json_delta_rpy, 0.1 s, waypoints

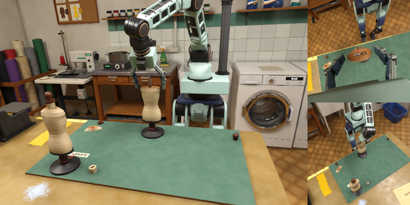R 435 -200 247, -47 0 -88, 1 100 -1, 107. Base. Camera 1316 48 517, -90 -24 -36, -24 97 -5

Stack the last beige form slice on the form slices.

{"arm": {"position": {"x": 13.2, "y": -0.8, "z": 8.0}, "rotation": {"roll": 0.2, "pitch": -0.3, "yaw": 0.2}}, "base": {"forward": 0.0, "left": 0.1, "turn_left": 0.0}}
